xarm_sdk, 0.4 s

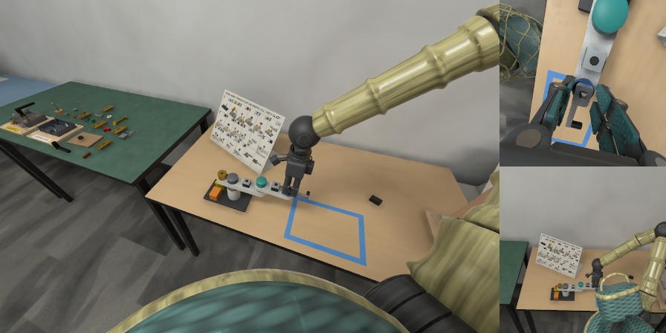R 490 -279 177, 0 0 -100, 80 -59 0, 37. Base. Head -16 45. Camera 129 -23 696, 68 -19 -71, -27 -96 0
arm.set_servo_cartesian([490.0, -279.3, 176.6, 179.7, 0.0, 53.5])
arm.set_gripper_position(277)
base.move(0.0, 0.0, 0.0)
head.move(-15.9, 45.0)

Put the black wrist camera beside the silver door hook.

arm.set_servo_cartesian([506.4, -310.2, 211.6, 179.7, -0.2, 39.4])
arm.set_gripper_position(315)
base.move(0.0, 0.1, 0.0)
head.move(-15.8, 45.0)
